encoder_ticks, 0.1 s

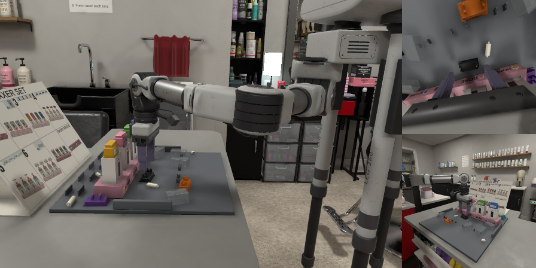R joints -58 91 87 109 88 92 137, 715 26 63, 1 -1 -100, 15 99 0, 68. Torso joints 580. Base. Camera 589 871 379, -3 -96 -26, -100 3 2
1390,3088,3039,3290,3048,3092,3609,68,580,0,0,2048

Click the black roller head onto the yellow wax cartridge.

1390,3084,3046,3290,3054,3088,3607,68,580,0,0,2048
